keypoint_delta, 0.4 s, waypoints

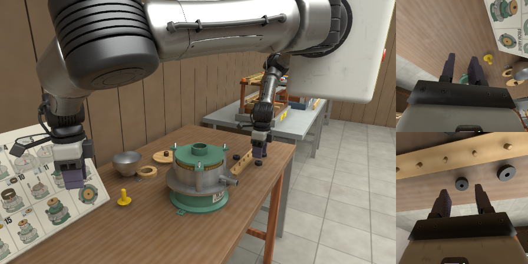R 260 446 997, 0 100 0, 51 0 86, 51. L -287 316 546, 0 100 0, -24 0 97, 30. Base. Camera 505, 0 34 94, 100 -1 0

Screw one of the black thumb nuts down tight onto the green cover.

R499526500500499501500499501 L500500500 B500500500
